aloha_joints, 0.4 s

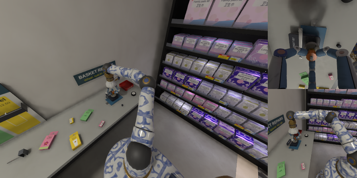R joints 63 61 82 82 -61 87 -141, 551 -193 84, 1 -1 -100, -92 40 -1, 25, tips 0 -23 132, 17 10 133, -17 9 132. Torso joints 478. Base. Camera 0 91 651, 53 -53 -66, -71 -71 0
[1.098, 1.073, 1.430, 1.427, -1.069, 1.511, -2.453, 0.18, 0.000, -0.023, 0.132, 0.017, 0.010, 0.133, -0.017, 0.009, 0.132, 0.478, 0.000, 0.000, 0.000]

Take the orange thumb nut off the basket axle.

[1.066, 0.979, 1.301, 1.420, -0.953, 1.432, -1.688, 0.26, 0.000, -0.026, 0.132, 0.023, 0.013, 0.133, -0.023, 0.012, 0.132, 0.477, 0.000, 0.000, 0.000]
